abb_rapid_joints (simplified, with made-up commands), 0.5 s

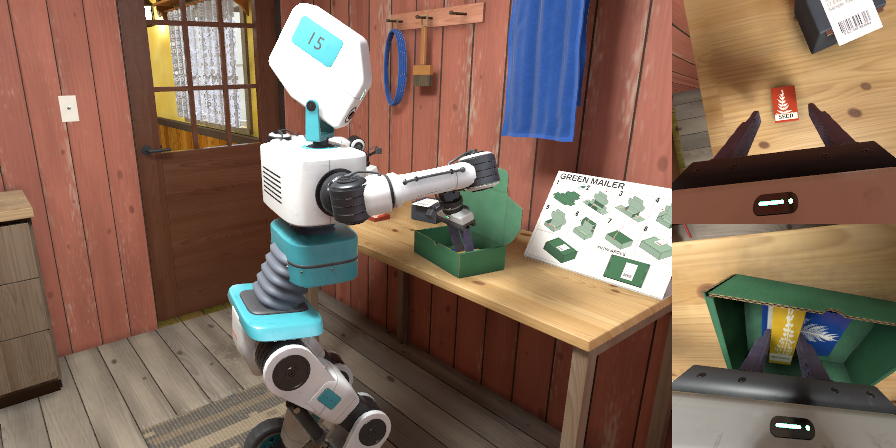R joints 100 12 -110 90 -100 68 -100, 539 -18 792, 34 0 -94, -1 100 0, 45. L joints 116 81 -119 87 -92 67 17, 503 552 835, 34 6 -94, 18 -98 0, 89. Torso joints 252. Base. Camera -404 -1256 1357, 36 89 -29, 92 -38 -1
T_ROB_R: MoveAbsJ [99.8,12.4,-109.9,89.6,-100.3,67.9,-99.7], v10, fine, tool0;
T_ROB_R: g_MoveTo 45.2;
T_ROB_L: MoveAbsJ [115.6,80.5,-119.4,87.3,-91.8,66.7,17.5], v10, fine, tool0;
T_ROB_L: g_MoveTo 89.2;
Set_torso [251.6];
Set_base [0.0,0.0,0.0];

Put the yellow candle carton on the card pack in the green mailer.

T_ROB_R: g_MoveTo 58.2;
T_ROB_L: MoveAbsJ [109.9,77.3,-120.6,83.7,-90.3,60.0,16.8], v80, fine, tool0;
Set_base [-0.2,0.0,0.0];
